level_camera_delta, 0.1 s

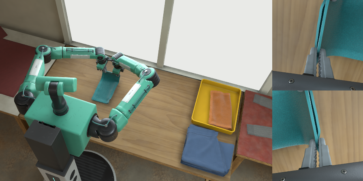R -82 1706 1394, -4 99 14, 32 -13 94, 6. L -180 1705 1427, 12 99 10, -32 13 -94, 5. Base. Camera 1780, 3 81 59, 100 -3 0

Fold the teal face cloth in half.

R499494498504500498501 L499495499504500499502 B500500500
